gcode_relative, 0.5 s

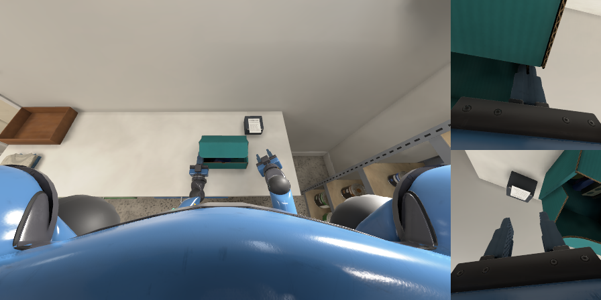R 410 -189 223, 82 2 -57, -31 85 -42, 44. L 453 137 139, 100 -1 0, 1 100 -1, 3. Base. Head 0 63. Camera 93 0 897, 46 0 -89, 0 -100 0

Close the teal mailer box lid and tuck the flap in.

T1 G91 G1 X9.4 Y10.5 Z31.6 A-10.4 B10.4 C8.8 S48.9
T2 G91 G1 X0.0 Y0.0 Z0.0 A0.0 B0.0 C0.0 S4.2
